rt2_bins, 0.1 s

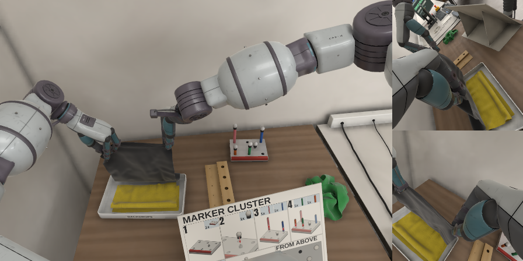R 703 215 298, -6 25 -97, 100 3 -5, 0, tips 19 47 154, 26 61 154, 6 59 154. L 732 417 281, 14 -3 -99, 30 95 1, 0, tips 17 -51 153, 33 -61 155, 6 -66 157. Base. Camera 28 240 931, 73 -14 -66, -24 -97 -6

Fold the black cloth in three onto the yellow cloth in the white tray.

0 124 129 123 128 128 128 255 128 128 128 128 128 128 128 128 128 124 129 123 128 128 128 255 128 128 128 128 128 128 128 128 128 128 128 128
